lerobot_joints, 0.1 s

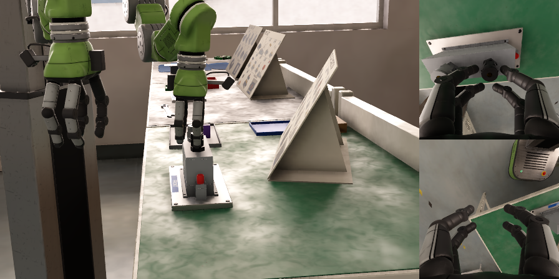R joints 49 -37 96 52 122 145 -24, 316 -471 207, 0 1 -100, -11 99 1, 52, tips 18 -34 147, 18 34 146, -18 34 147, -18 -33 146. L joints -49 5 39 65 61 -145 -144, 368 -153 127, -7 -2 -100, 32 -95 -1, 37, tips 19 27 147, 18 -26 147, -18 -16 144, -18 15 143. Torso joints 785. Base. Camera 843 -1201 412, -37 90 -24, 93 37 -3
{"right_j1.pos": 49.2, "right_j2.pos": -36.8, "right_j3.pos": 96.4, "right_j4.pos": 51.6, "right_j5.pos": 122.3, "right_j6.pos": 145.1, "right_j7.pos": -23.6, "right_grip.pos": 41, "right_thumb_x.pos": 18.4, "right_thumb_y.pos": -33.7, "right_thumb_z.pos": 146.8, "right_index_x.pos": 18.4, "right_index_y.pos": 34.2, "right_index_z.pos": 146.4, "right_middle_x.pos": -18.4, "right_middle_y.pos": 34.1, "right_middle_z.pos": 147.0, "right_ring_x.pos": -18.4, "right_ring_y.pos": -33.4, "right_ring_z.pos": 146.2, "left_j1.pos": -48.7, "left_j2.pos": 5.3, "left_j3.pos": 39.4, "left_j4.pos": 64.9, "left_j5.pos": 61.3, "left_j6.pos": -144.8, "left_j7.pos": -143.7, "left_grip.pos": 29, "left_thumb_x.pos": 19.0, "left_thumb_y.pos": 26.9, "left_thumb_z.pos": 146.9, "left_index_x.pos": 18.4, "left_index_y.pos": -26.2, "left_index_z.pos": 146.6, "left_middle_x.pos": -18.4, "left_middle_y.pos": -15.7, "left_middle_z.pos": 143.8, "left_ring_x.pos": -18.4, "left_ring_y.pos": 14.5, "left_ring_z.pos": 143.4, "t1.pos": 785.2, "forward.pos": 0.0, "left.pos": 0.0, "turn_left.pos": 0.0}

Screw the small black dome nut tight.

{"right_j1.pos": 49.2, "right_j2.pos": -36.8, "right_j3.pos": 96.4, "right_j4.pos": 51.6, "right_j5.pos": 122.3, "right_j6.pos": 145.1, "right_j7.pos": -23.6, "right_grip.pos": 41, "right_thumb_x.pos": 18.4, "right_thumb_y.pos": -33.7, "right_thumb_z.pos": 146.8, "right_index_x.pos": 18.4, "right_index_y.pos": 33.7, "right_index_z.pos": 147.1, "right_middle_x.pos": -18.4, "right_middle_y.pos": 34.0, "right_middle_z.pos": 147.0, "right_ring_x.pos": -18.4, "right_ring_y.pos": -33.8, "right_ring_z.pos": 146.3, "left_j1.pos": -48.7, "left_j2.pos": 3.6, "left_j3.pos": 42.4, "left_j4.pos": 63.0, "left_j5.pos": 57.8, "left_j6.pos": -139.6, "left_j7.pos": -124.7, "left_grip.pos": 32, "left_thumb_x.pos": 18.0, "left_thumb_y.pos": 28.8, "left_thumb_z.pos": 146.1, "left_index_x.pos": 18.4, "left_index_y.pos": -28.1, "left_index_z.pos": 147.0, "left_middle_x.pos": -18.4, "left_middle_y.pos": -26.6, "left_middle_z.pos": 146.2, "left_ring_x.pos": -18.4, "left_ring_y.pos": 26.4, "left_ring_z.pos": 146.0, "t1.pos": 785.2, "forward.pos": 0.1, "left.pos": 0.1, "turn_left.pos": 0.0}
